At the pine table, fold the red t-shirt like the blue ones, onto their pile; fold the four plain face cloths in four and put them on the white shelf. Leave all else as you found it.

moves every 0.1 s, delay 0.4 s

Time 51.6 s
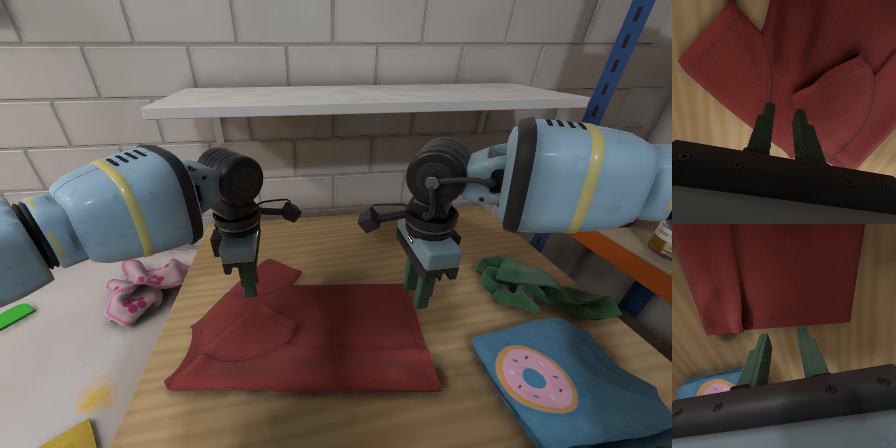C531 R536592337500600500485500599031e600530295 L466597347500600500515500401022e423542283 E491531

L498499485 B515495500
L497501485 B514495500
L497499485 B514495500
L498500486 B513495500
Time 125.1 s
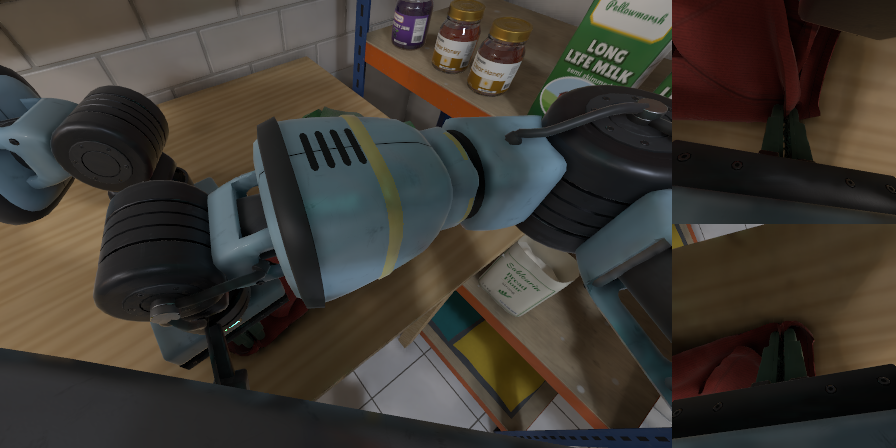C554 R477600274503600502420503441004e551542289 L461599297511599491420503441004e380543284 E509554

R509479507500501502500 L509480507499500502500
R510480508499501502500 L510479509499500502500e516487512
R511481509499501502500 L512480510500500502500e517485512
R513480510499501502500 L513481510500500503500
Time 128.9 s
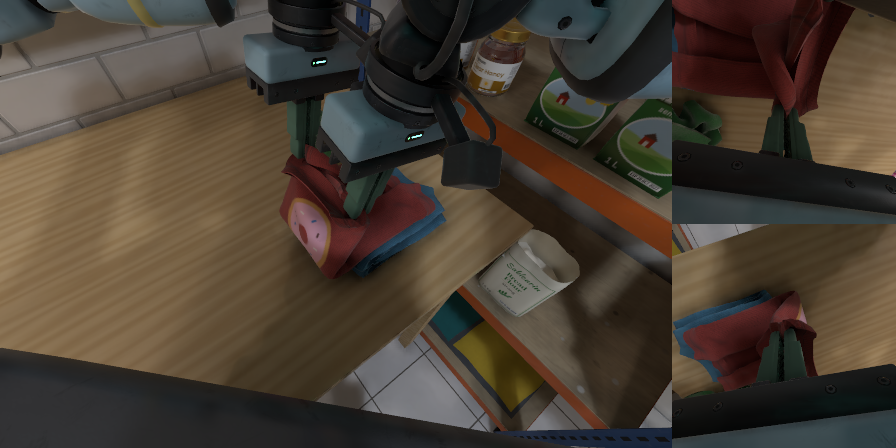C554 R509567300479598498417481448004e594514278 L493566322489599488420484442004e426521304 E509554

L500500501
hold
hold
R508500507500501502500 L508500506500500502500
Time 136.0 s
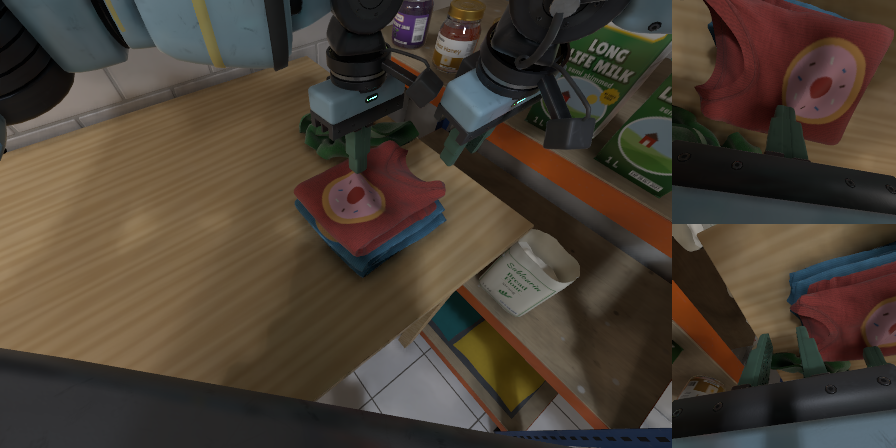C554 R545571327502597526414515451029e606508268 L512580328506600492420500440000e436526307 E509554

hold
L500500500500500500512
hold
L500500500500500500512
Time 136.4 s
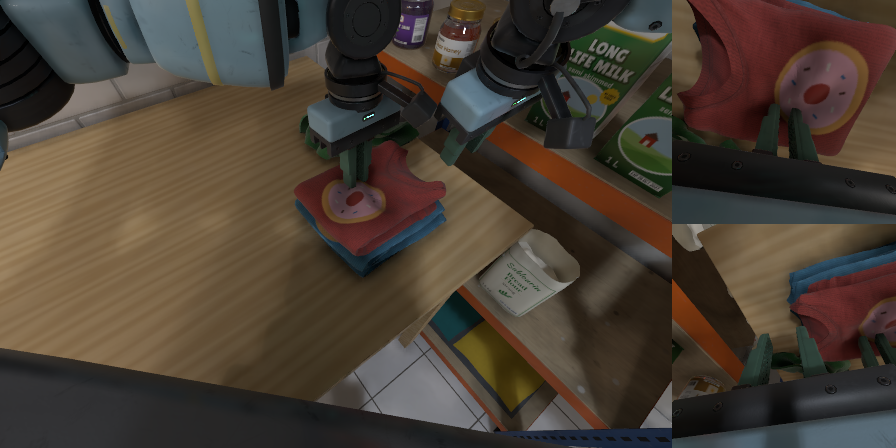C554 R545571327502597526414515451029e606508268 L511584327506600492420500440012e435528307 E509554

hold
hold
hold
L500498501
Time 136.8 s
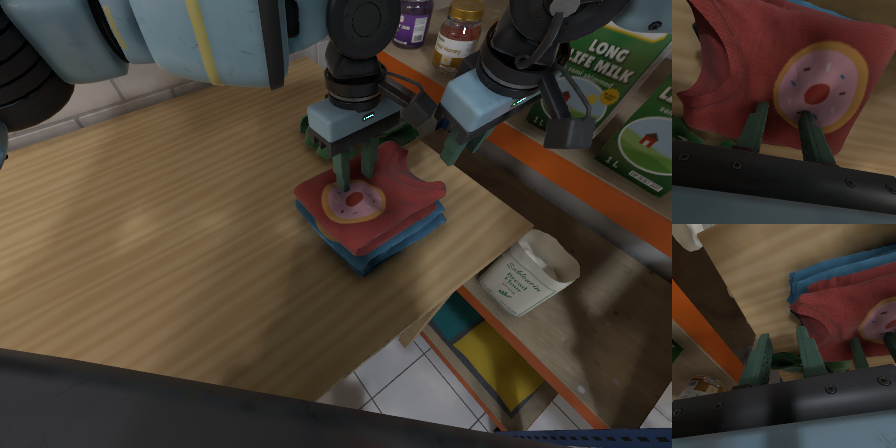C554 R545571327502597526414515451029e606508268 L511584326506600492420500440036e435528307 E509554

L500488501
L499478502
L497478504501496501500
L494483506501491501500
L488486512502486502500
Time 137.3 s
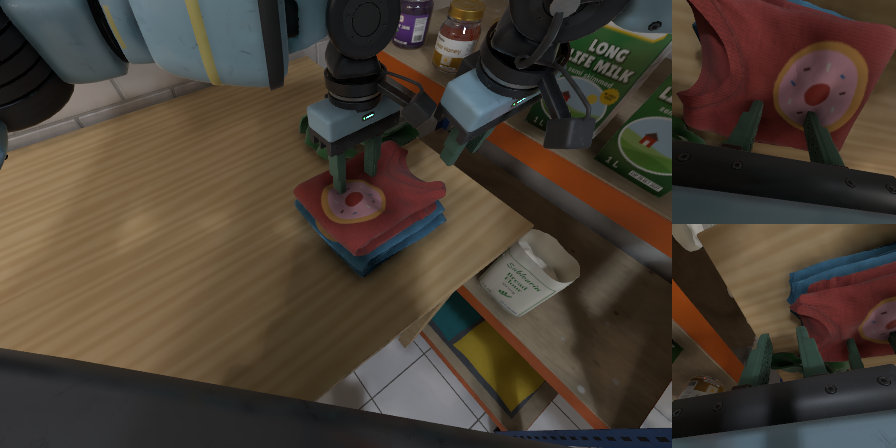C554 R545571327502597526414515451029e606508268 L511584327506600492420500440048e435528307 E509554

L481489518503483503500e490488496
L475492522503483503500
L471494524502484503500
L471497524502487503500
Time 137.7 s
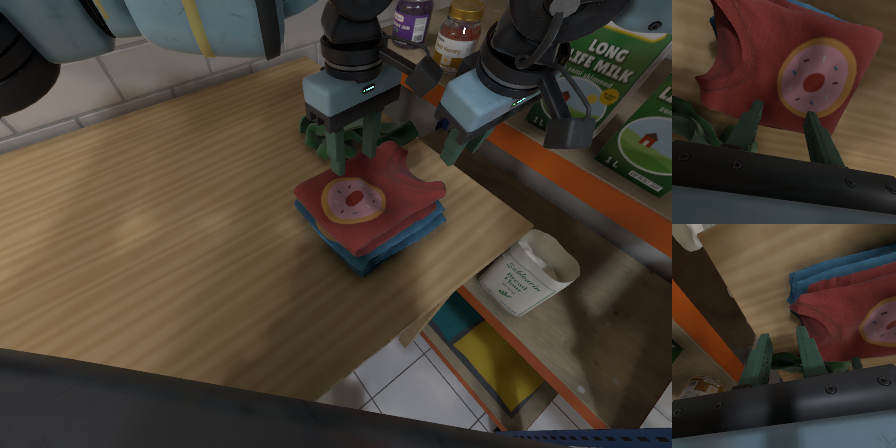C554 R545571327502597526414515451029e606508268 L510575328505600493424500435048e434524306 E509554

L474498523502489502500
L484499514502493501500
hold
L500500500
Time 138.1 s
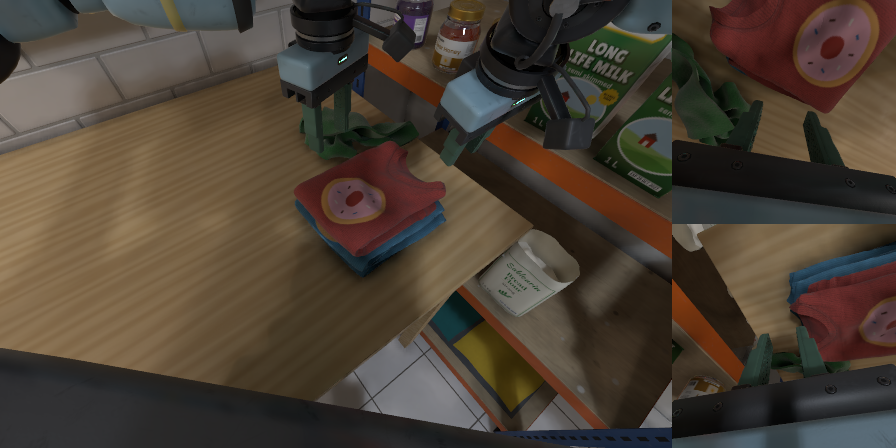C554 R545571327502597526414515451029e606508268 L500571337502600498442499419048e429521305 E509554

hold
hold
B499499506
B496499517
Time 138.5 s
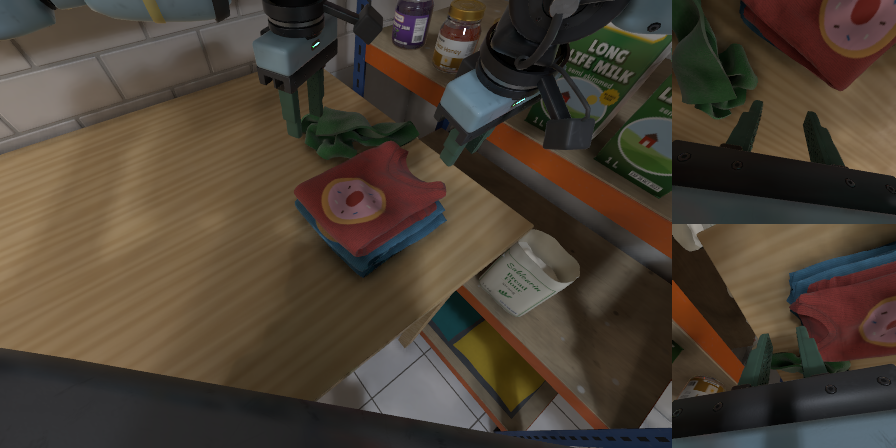C554 R545571327502597526414515451029e607508268 L492571343500600500451500413048e426521304 E509554

B494499529
B491498540
B489498550
B487497559
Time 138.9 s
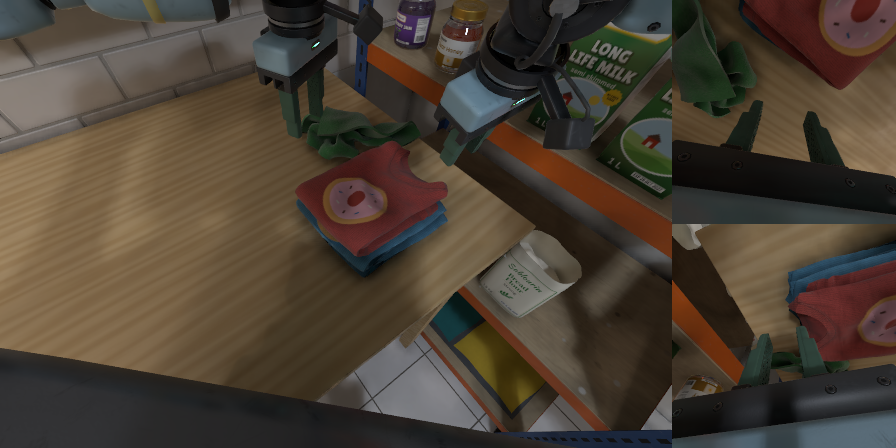C554 R545571327502597526414515451029e607508268 L492571343500600500451500413048e426521305 E509554

B486496566
B485496571
B484496575
B484496577
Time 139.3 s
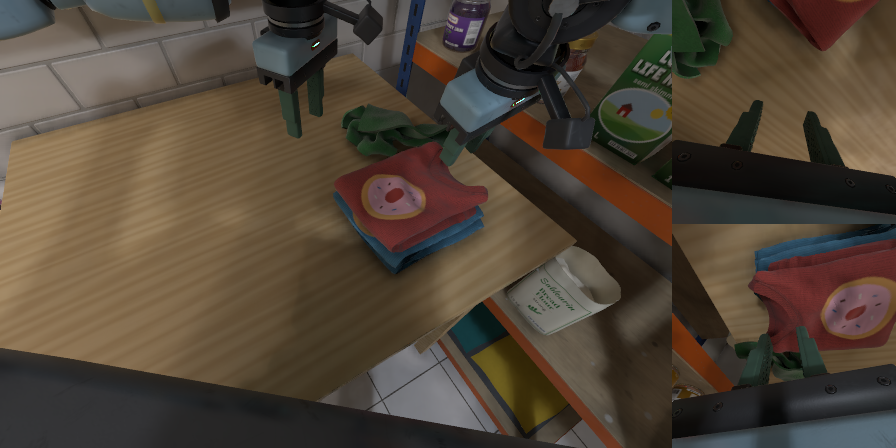C554 R545571327502597526414515451029e608508266 L492571343500600500451501413048e428521307 E509554

B484496576
B484496575
B485496571
B486496565
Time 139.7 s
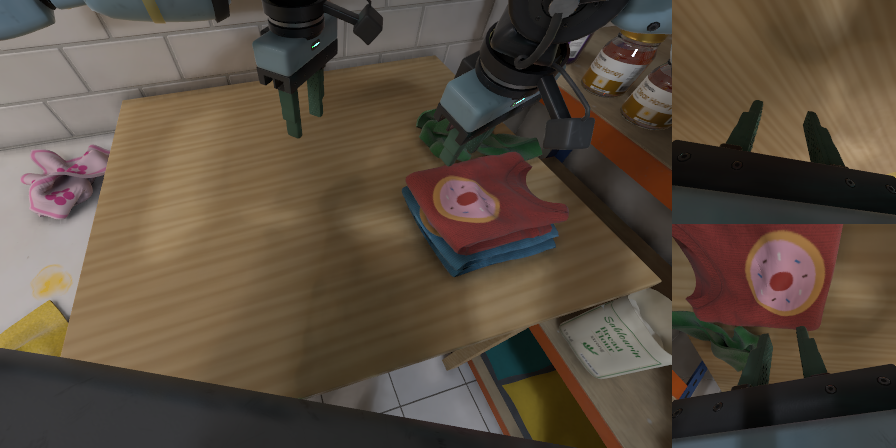C554 R545571327502597526414515451029e608508266 L492571344500600501451501413048e429521307 E509554

B488497557
B489498549
B492498538
B494499527
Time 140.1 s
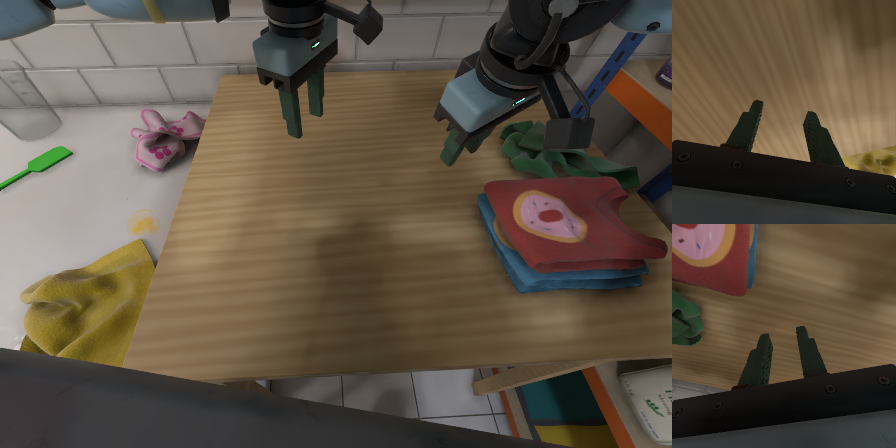C554 R545571327502597526414515451029e607508268 L492571344500600501451501413048e426521304 E509554

B497499515
hold
hold
hold
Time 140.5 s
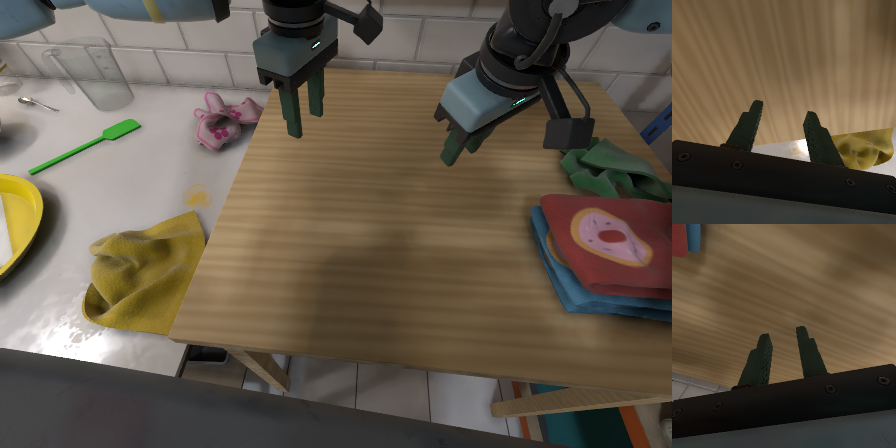C554 R545571327502597526414515451029e607508268 L493571344500600501451501413048e427521306 E509554

hold
hold
E505498
E522490
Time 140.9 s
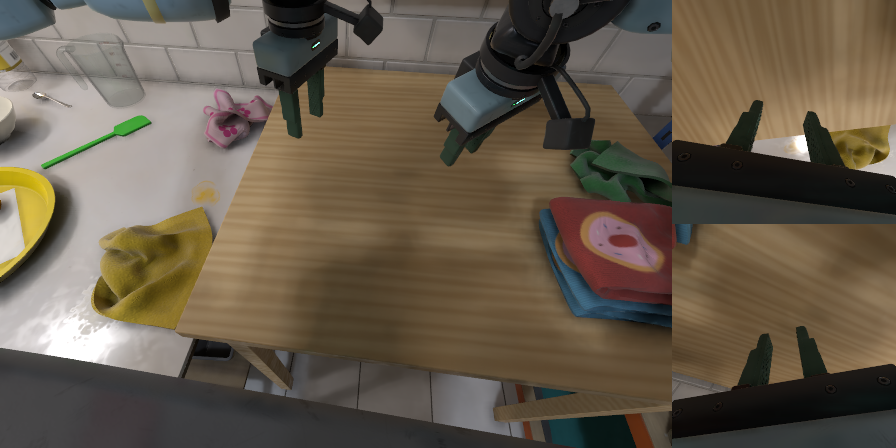C554 R545571327502597526414515451029e606508268 L492571343500600500451501413048e426521304 E509554

E550476
E583460
E613445
E636435
E648429
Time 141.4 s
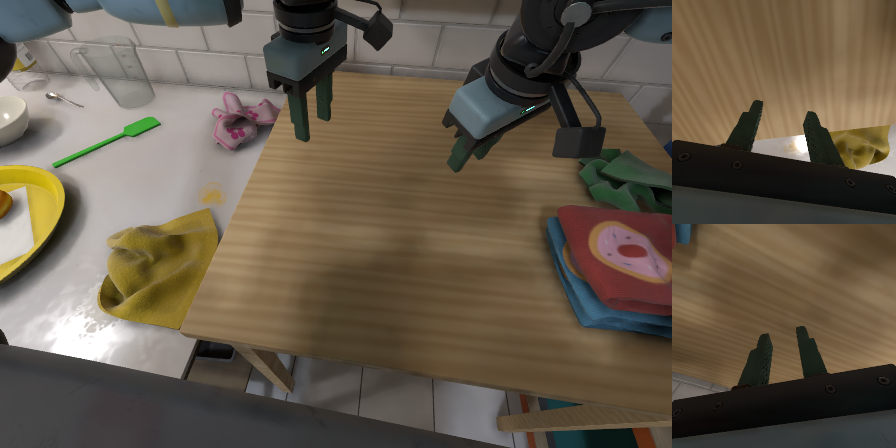C553 R550571325503597526412515455029e608508263 L498571344500600500447501415048e429521308 E511553

E649428
E637433
E616443
E586458
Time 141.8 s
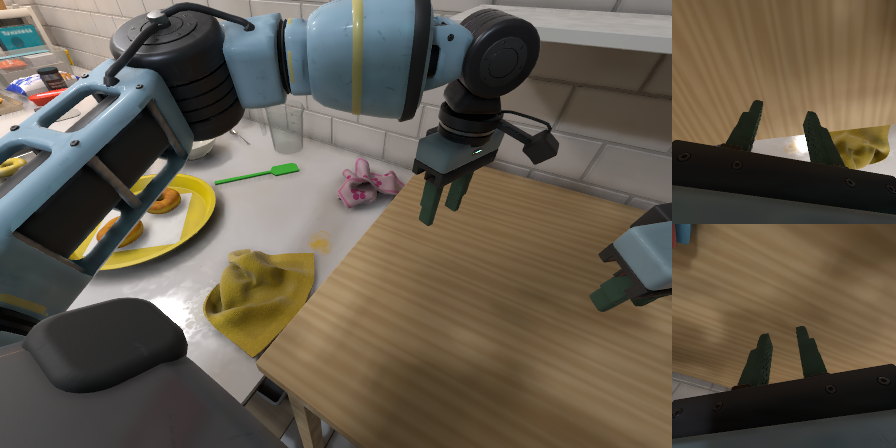C540 R589576290515597521401515501029e611513208 L552576331500600500413501450048e474526331 E539540

E551475
hold
hold
hold
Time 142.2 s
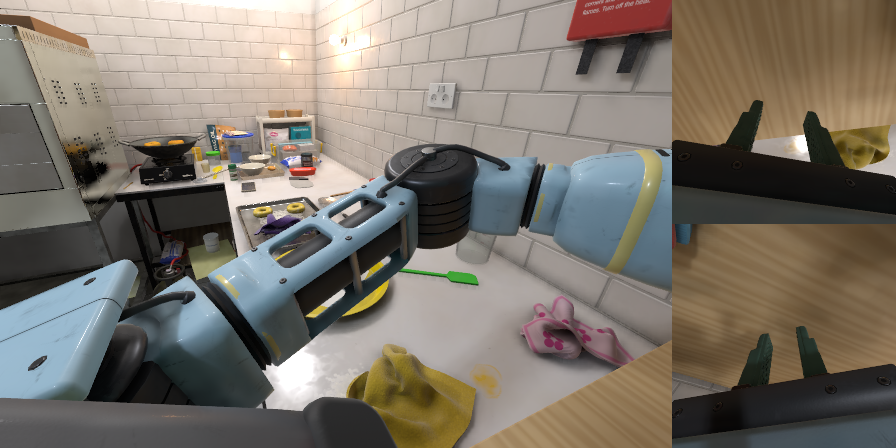C524 R609583232524597510418515555029e583520151 L600583287501600500400501506048e536532329 E572524

hold
hold
hold
E498502
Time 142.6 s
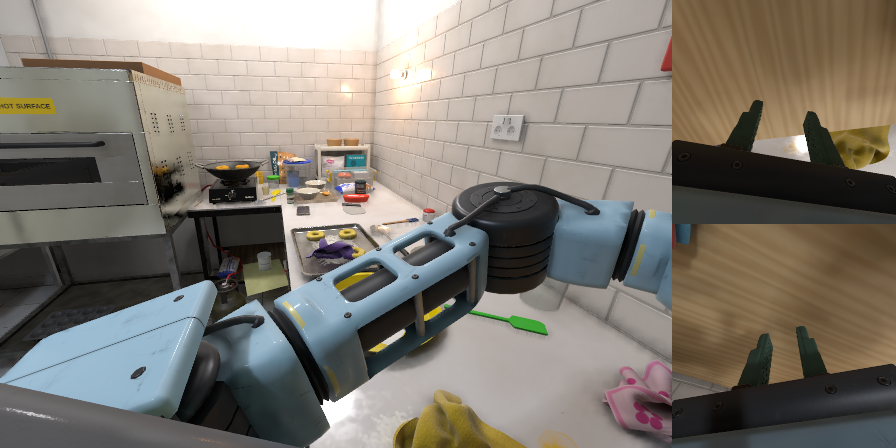C520 R608584219525597507426515565029e573521142 L607584274501600500402501518048e548534324 E580520

E483513
E454533
E420558
E390578
E374590
E374589
E391577
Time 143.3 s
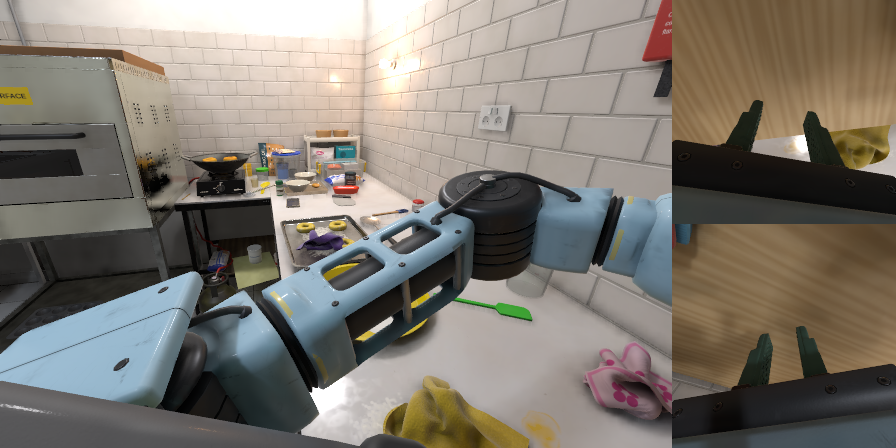C523 R609583226524597508422515560029e578520147 L603583281501600500401501512048e542533327 E576523

E422555
hold
hold
hold
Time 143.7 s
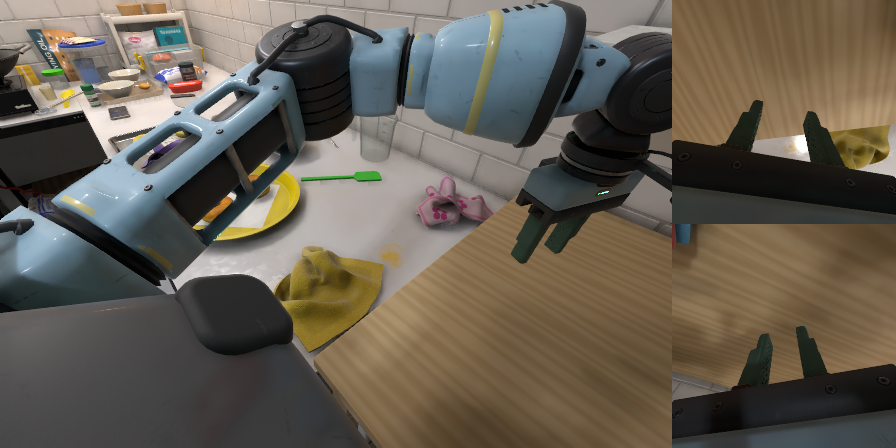C543 R596575278517597519402515515029e608512194 L565575324500600500407501462048e489525335 E547543

hold
hold
hold
hold
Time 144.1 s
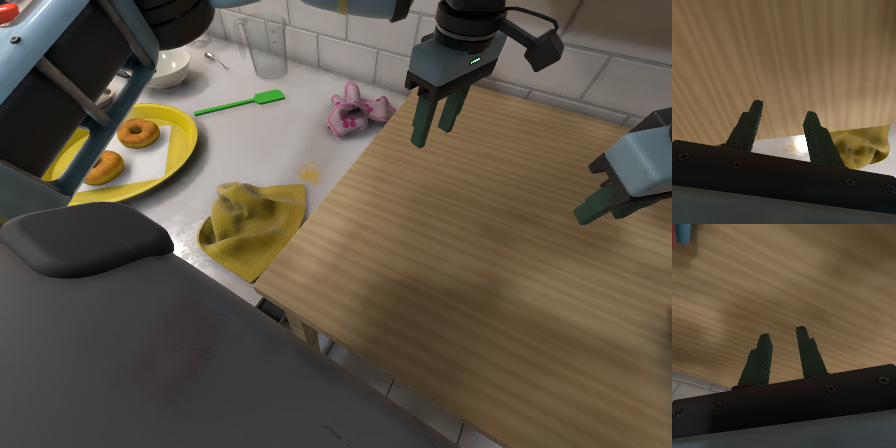C554 R580571302512597523402515489029e613508224 L538571338500600500420501439048e461521329 E532554

R505500500500505501500 L497500499500499500500
R510501500500510501500 L494500497500498500500
R512501500500511501500 L493499496500498500500
R511501500500512502500 L493499497500498500500
R512501500500513502500 L492499497500498500500
R513501500500513502500 L492500497500498500500
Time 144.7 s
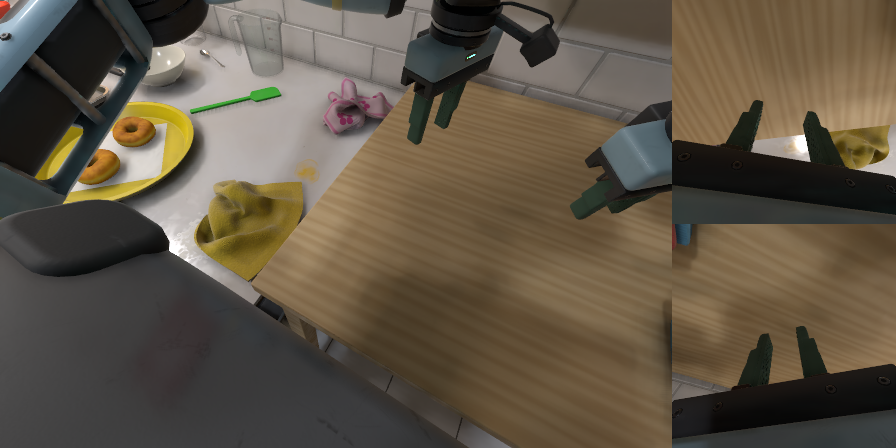C554 R581571303512597523401514491029e613508225 L537571339500600500421500438048e460521329 E532554

R513501500500513502500 L492500496500497500500
R513501500500513502500 L491500496
R514501500500514502500 L491499496499497500500
R514501500500515502503e500498498 L491499496499497500500
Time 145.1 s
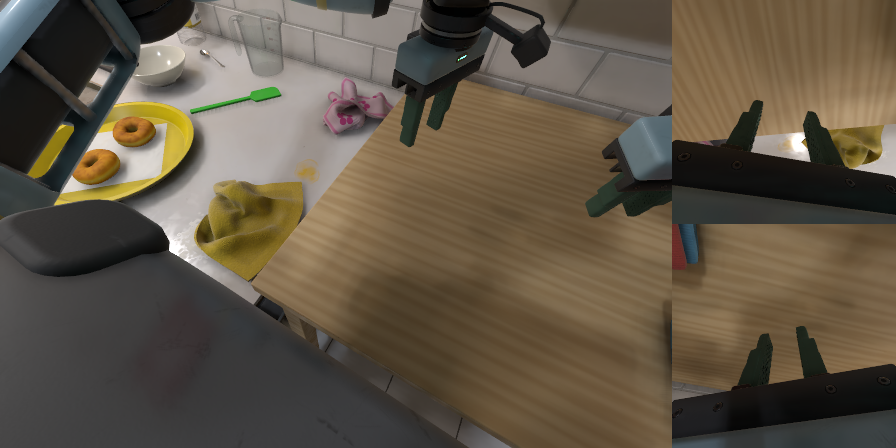C554 R586571303513597520401512509029e614509224 L534571337500600501423501436048e457520329 E532554

R515501500500515502500 L490499496500497500500
R515501500500515502500 L490499495500497500500
R516501500500517502500 L490499495500497500500
R516502500500517502500 L489500495500497500500
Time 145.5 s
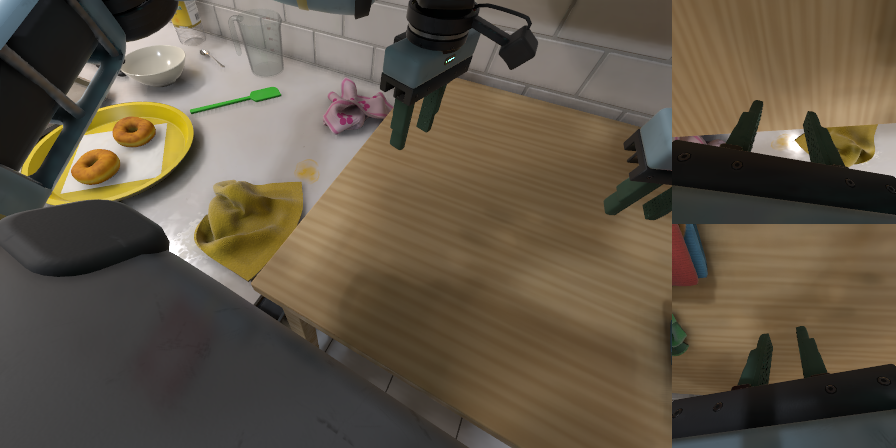C554 R592572303514597518405509529029e615509223 L530570335501600500426501433048e453520330 E532554

R516502500500517503500 L489500495500497500500
R517501500500518503500 L489499495500497500500e489495499
R518501500500519502500 L489499495499497500500
R518501500500519502500 L488499495499497501500
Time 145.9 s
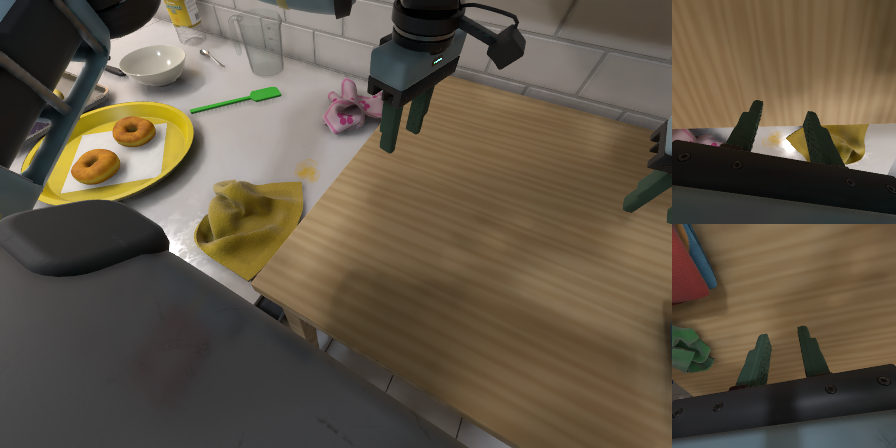C554 R598572303515598514414506551032e615509223 L526570333501600500429501430048e448520330 E532554

R518502501500518503500 L488499495500496500500
R518502501500518503500e500501501 L489499495500496500500
R518501500500519502500e499499501 L488499495500497500500
R517500500501519502500 L488499494500497500500
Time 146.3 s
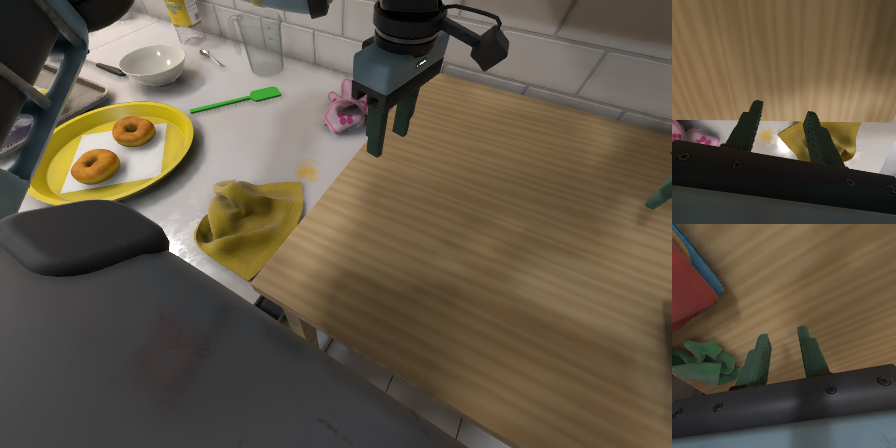C554 R606573303514599510431503573032e616511223 L521570331501600500432501426048e443519330 E532554

R517501500500518503500 L488499494500496500500
R517502500500518503500 L489499495499496500500
R517502500500518502500 L489499496499497500500
R516501501500517502503 L490500495500497501497
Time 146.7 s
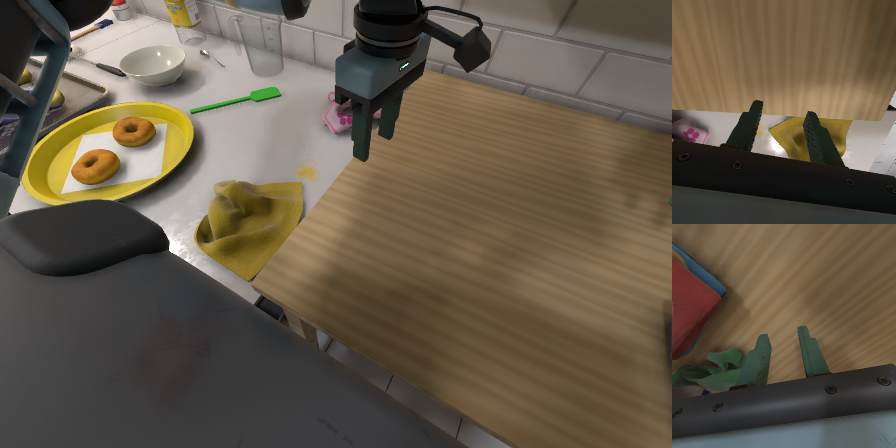C554 R614574303512599506455500589032e616512223 L516570329500600500436501423048e438518330 E532554

R515501501500516502500 L490499495500497501500
R515501500500516502500 L490499495500497500500
R515501500500516502500 L490499496500497500500
R514501500500515502500 L490499496500498500500
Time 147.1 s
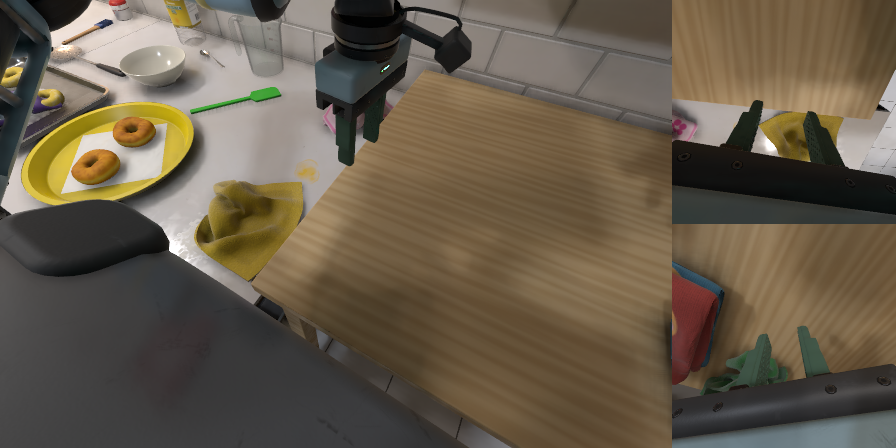C554 R621574303509600503481499598032e616513224 L510569327501600500440500420048e433519330 E532554

R513501501500514502500 L491499496500498500500
R513501501500514502500 L492500496500497500500
R512501500500513502500 L492500496500497500500
R512501500501512502500 L492500496500498500500
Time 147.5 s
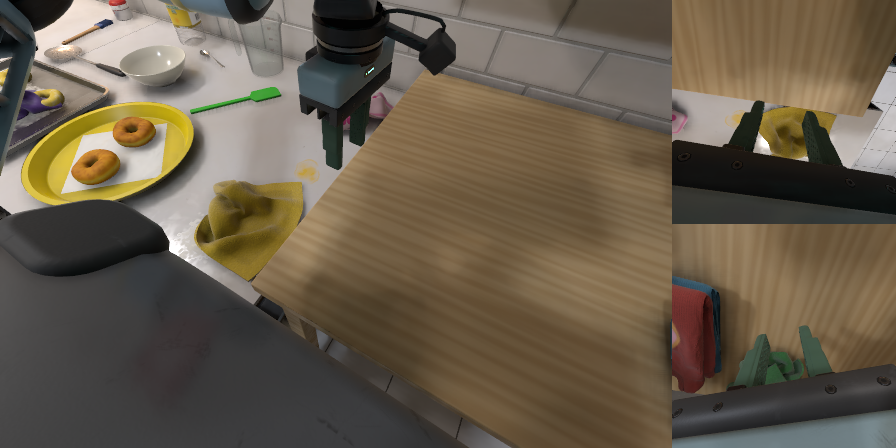C554 R628575303507600501506499600035e616515226 L506569325500600500444500417045e429519329 E532554

R511501501501512502500 L492499497499498500500
R511501501500512501500 L493499497499498500500
R510501501500512501500 L493500497500498500500
R510501500500511501500 L493500497500498500500
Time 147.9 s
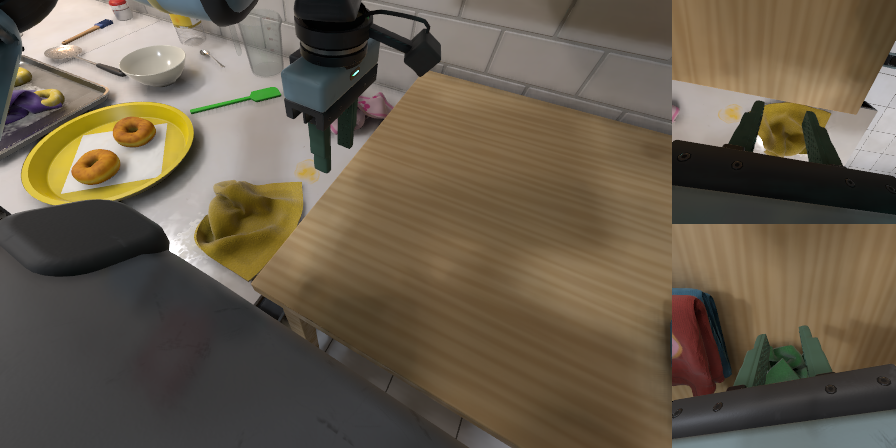C554 R633575303503600500527499596035e616517228 L502569323500600500448500415045e426519329 E532554

R507500500500506501500
Re497497503
L500500500e500497499
hold
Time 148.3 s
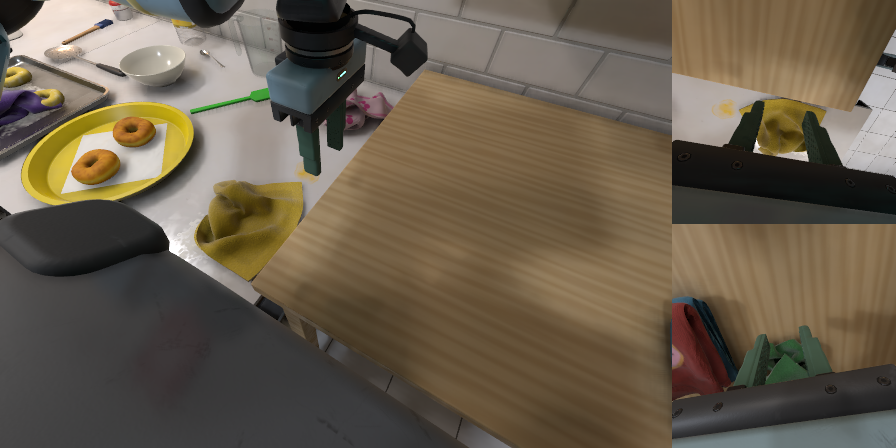C554 R638576303501600500544500590035e615519229 L499568322500600500450500413045e422519328 E532554

hold
hold
hold
E493499
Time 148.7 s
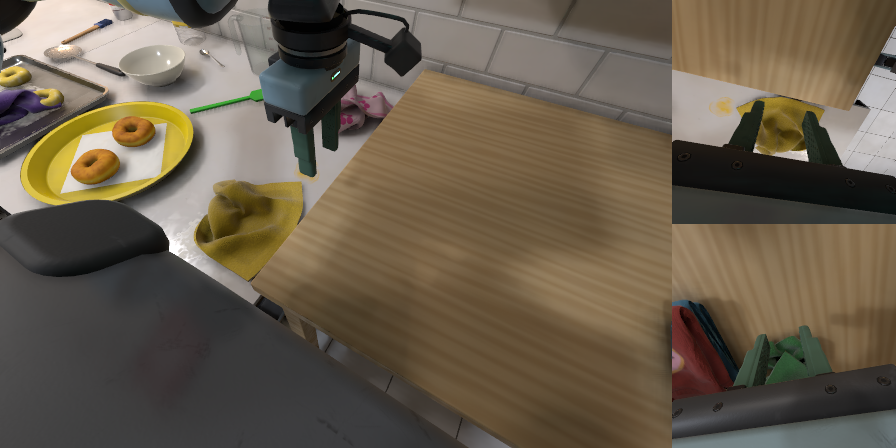C554 R640576303500600500549500587035e614519230 L498568321500600500451500413045e421519328 E532554

E471493
E439485
E405477
E379470
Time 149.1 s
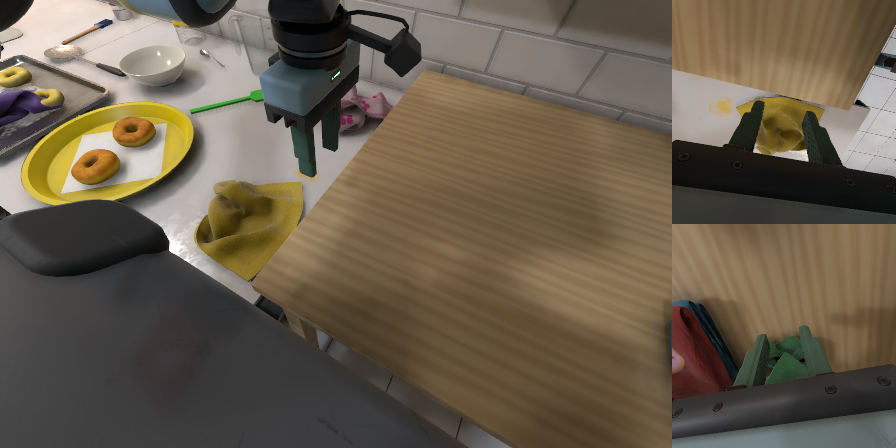C554 R640576304500600500548500588035e614519231 L498568321500600500451500413045e421519328 E531554

E364466
E363466
E377469
E403476
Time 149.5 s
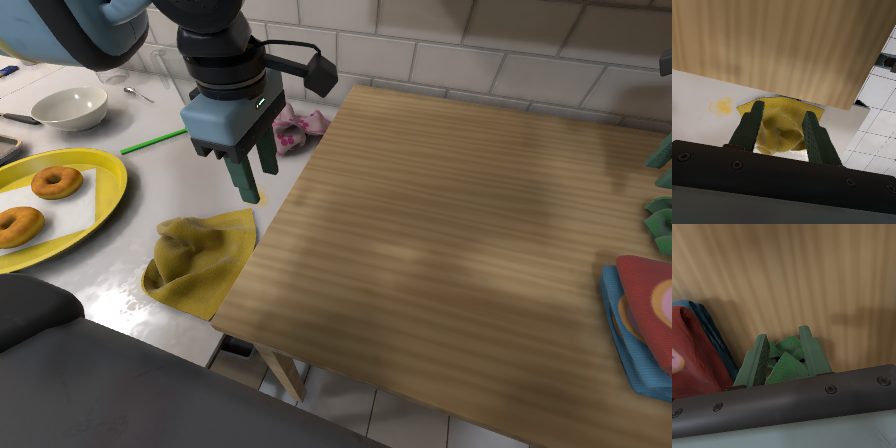C551 R615577337500600500523500597035e610520260 L474570316500600500476500403045e398520301 E516551

E439484
hold
hold
hold
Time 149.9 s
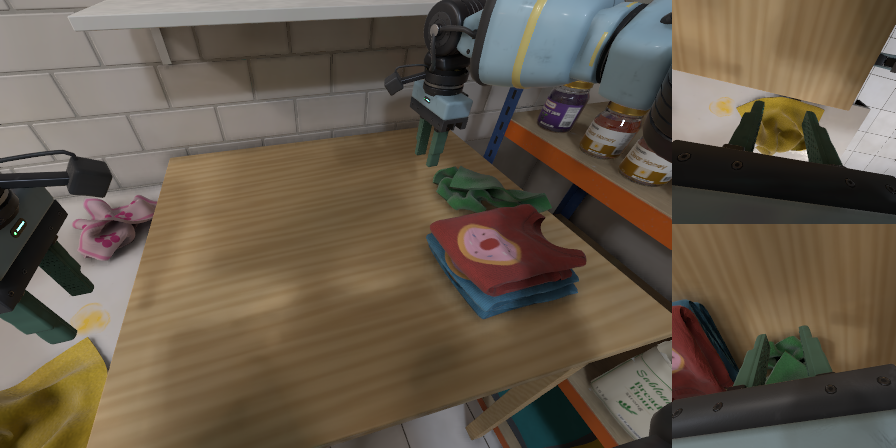C543 R548580377500600500472500596035e582523307 L435572289500600500527500404045e376523239 E486543

hold
hold
hold
R501500500503504499500
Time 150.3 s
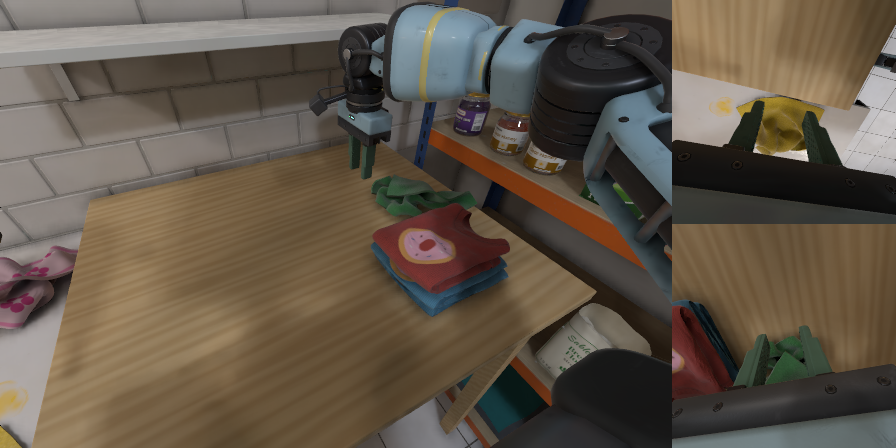C540 R516581382500600500453500588035e564524322 L424574273500600500547500411045e377524212 E474540

R501500500506508498500
R501500500507510498500
R502500500507510499500
R503501500507510498500
R502500501507510498500e507497498
R502500501508511498500
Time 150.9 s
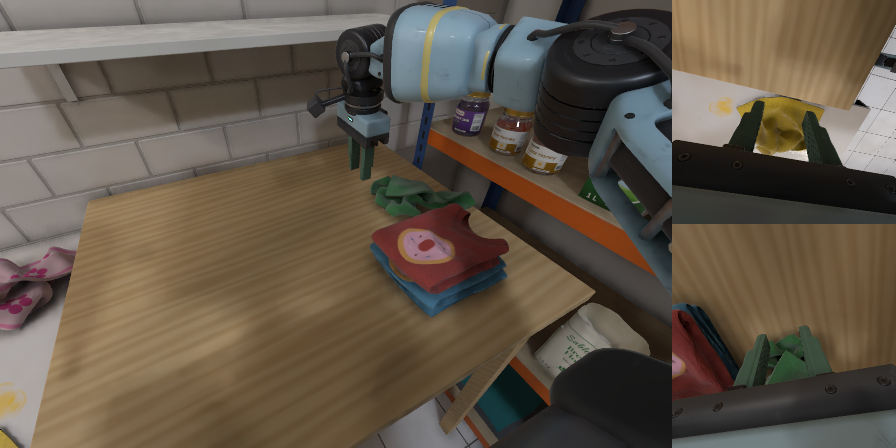C540 R516581382501600503456498590035e565523321 L424574273500600500547500412045e377524212 E474540

R502500501508512498500e506499499
R502500500509512498500e505500500
R503501500509512497500e504503501
R503501501510513497500
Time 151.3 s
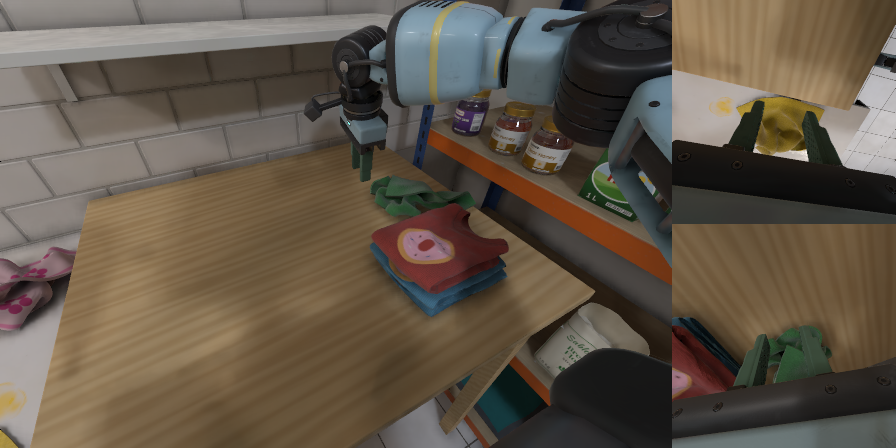C540 R517581383506599514472488595035e568520320 L424574273500600500547500412045e377524212 E474540

R503501502510513498500
R503502501510514497500e497500500
R504501501510514497500
R504502501511515497500 L500500500
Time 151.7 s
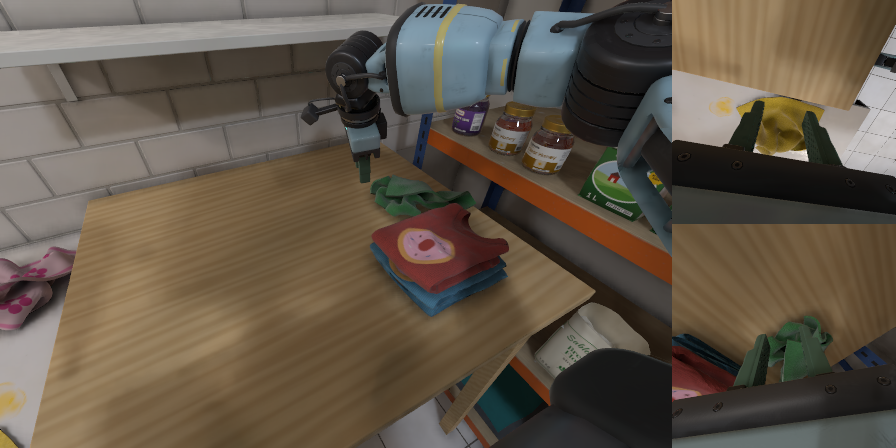C540 R518581383513596526489476596035e570520320 L424573273500600500547500412045e377524212 E474540

R504502501511515497500
R504502501511515497500
R505502501511515497500e493507502
R505503501511515497500e492512504
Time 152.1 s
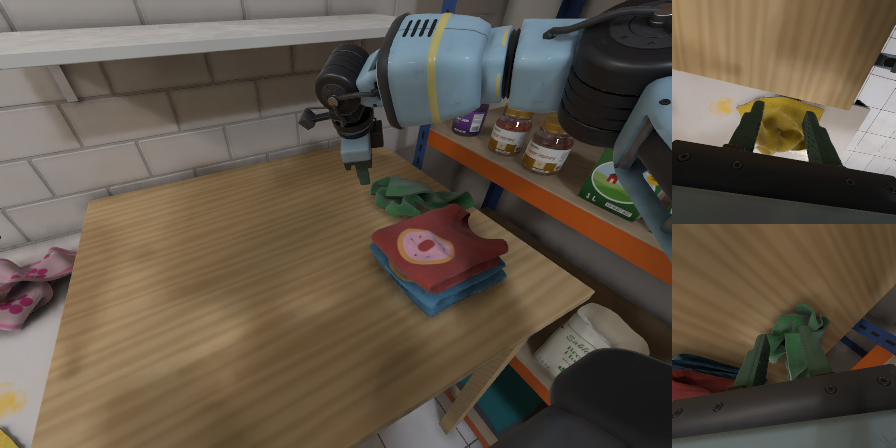C540 R519582383522591535505463593035e569520320 L424574273500600500547500412045e377524212 E474540

R506504501511516497500e489510503
R505503501511515497500
R504504501511515497500
R505503501510514497500
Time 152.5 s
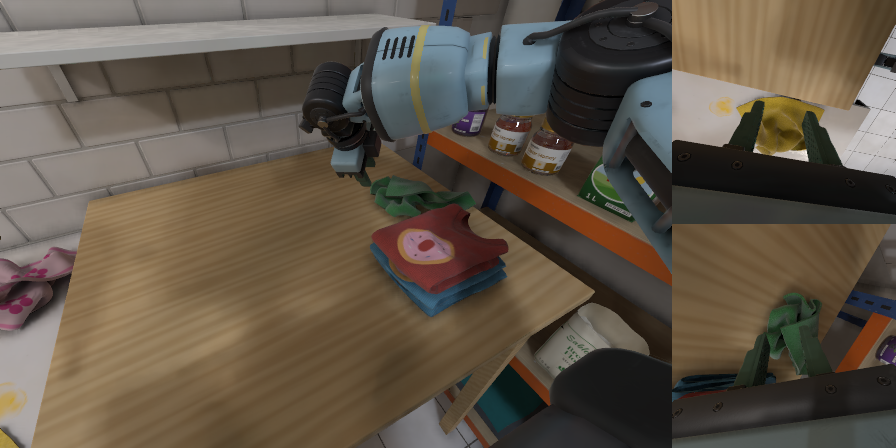C540 R521583384536582544525446580035e566520321 L424574273500600500547500412045e377524212 E474540

R505504501510513497500
R505505501510513497500
R504504501509513497500
R504504501508512497500
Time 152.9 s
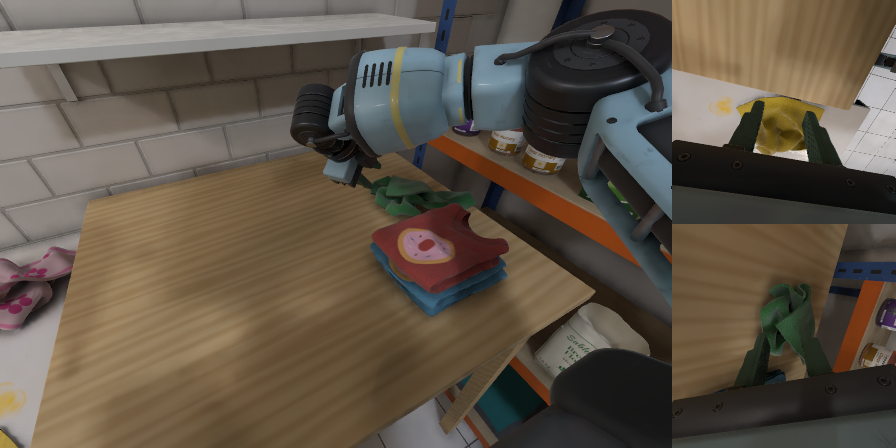C540 R524584384551573547539433563035e560524321 L424573273500600500547500412045e377524212 E474540

R504505501508511498500
R505507501506508499500
R506509502504505499500
R507513504
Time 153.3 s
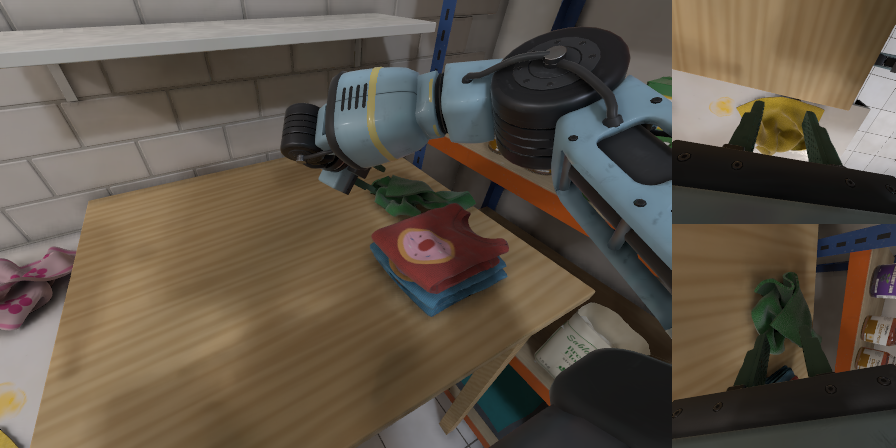C540 R526586384563563545547423543035e554527321 L424573273500600500547500412045e377524212 E474540

R508517505
R509519506
R510519506
R509512505
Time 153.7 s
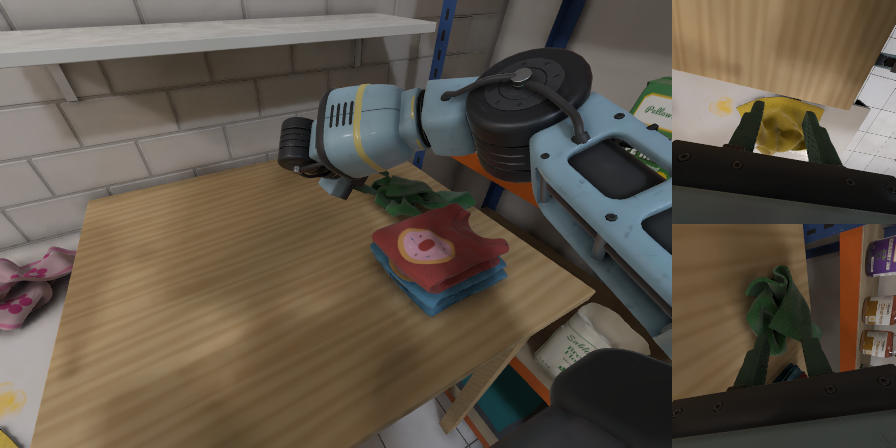C540 R528589385570558542549418530035e550531322 L424573273500600500547500412045e377524212 E474540

R508504504
R507500504
R507500504
hold
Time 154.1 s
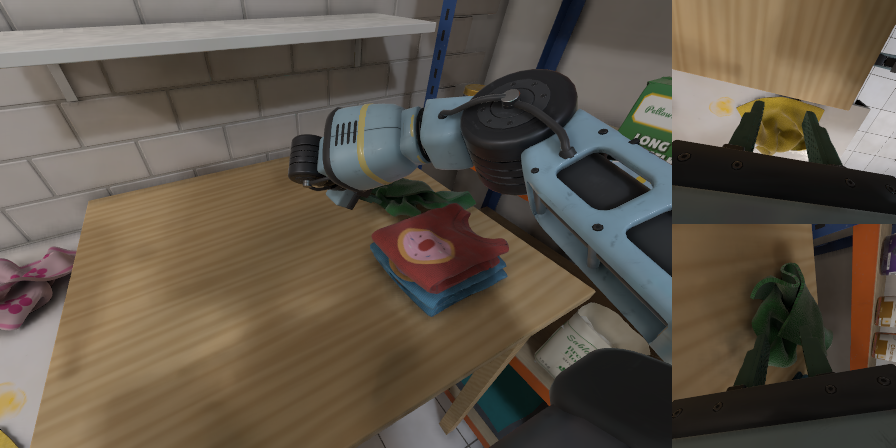C540 R532597387570557542549418530035e551536323 L424573273500600500547500412045e377524212 E474540

hold
hold
R501496500
R502492501
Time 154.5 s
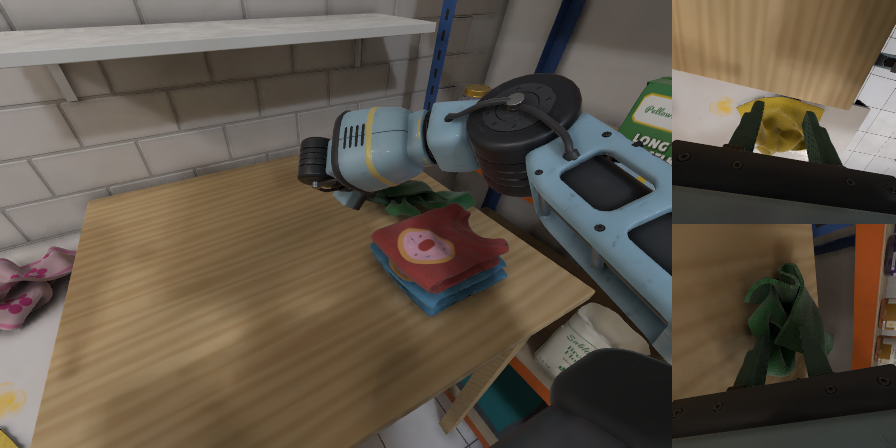C540 R535598389570558542549418529035e553536323 L424573273500600500547500412045e377524212 E474540

R504491502
R505492502
R506493503
R507495504
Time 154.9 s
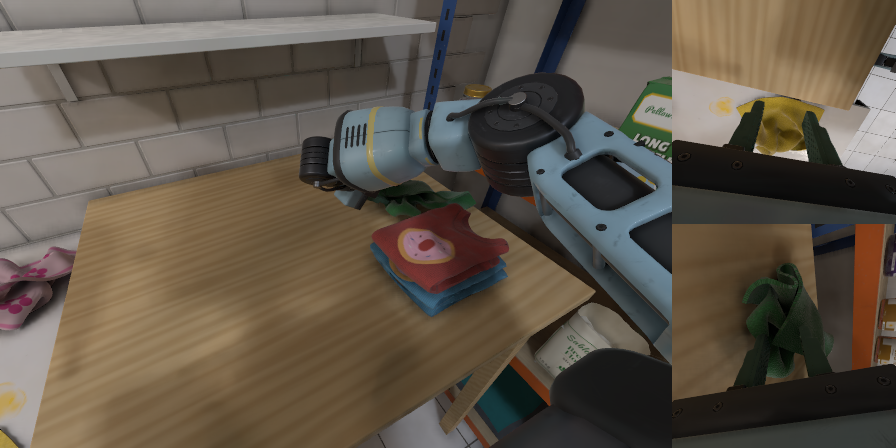C540 R535597389570557542549418530035e554536323 L424573273500600500547500412045e377524212 E474540

R508496505
R508497504
R505499503
R502500501
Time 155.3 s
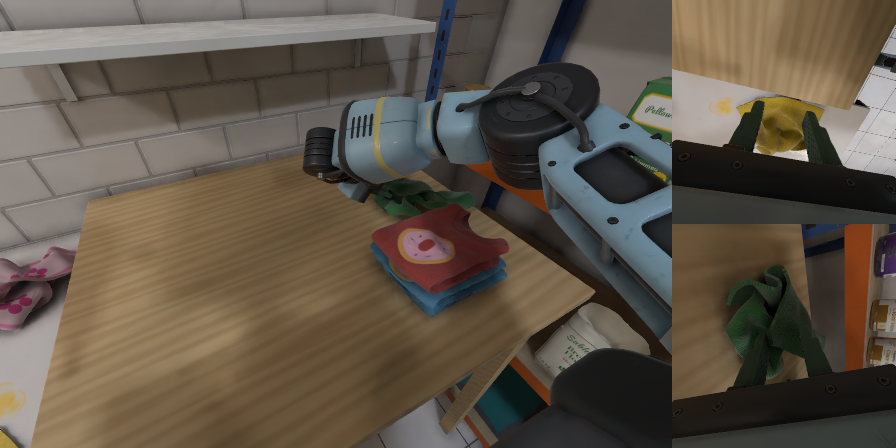C540 R537594390570558542549418530035e556534323 L424573273500600500547500412045e377524212 E474540

hold
hold
R502502501
R505505503
